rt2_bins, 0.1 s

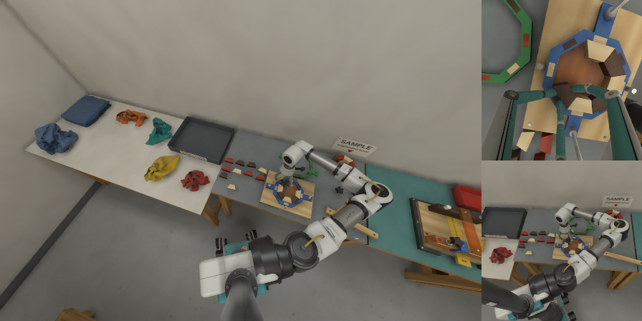R 400 -362 52, -9 -3 -100, -71 71 4, 27, tips 0 -17 197, 26 14 200, -13 4 196. Base. Camera 52 -24 1044, 49 -9 -87, -19 -98 -1

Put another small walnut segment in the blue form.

0 128 128 129 128 128 127 154 128 120 128 136 133 129 120 132 128 128 128 128
